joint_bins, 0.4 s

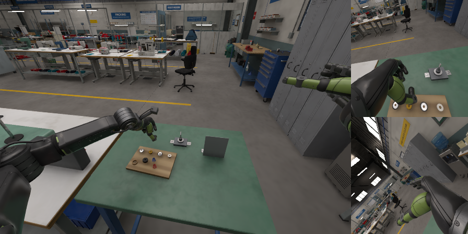R joints 80 54 -48 141 18 -91 150, 478 -186 448, 84 55 2, 54 -83 11, 96, tips 15 -12 123, 21 106 124, 4 106 125, -13 107 122, -28 104 102. L joints 70 54 -70 96 -127 57 -105, 603 243 91, 15 -39 -91, -94 -35 -1, 25, tips 16 -20 106, 16 -75 108, 6 -44 75, -10 -41 66, -22 -39 59. Torso joints 448. Base. Camera 110 22 538, 81 21 -54, 25 -97 0

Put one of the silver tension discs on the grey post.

128 128 128 128 128 128 128 255 128 128 128 128 128 128 128 128 128 128 128 128 128 128 128 134 142 114 145 111 165 114 59 128 128 128 128 130 128 128 128 128 128 128 128 128 128 128 128 128 128 128
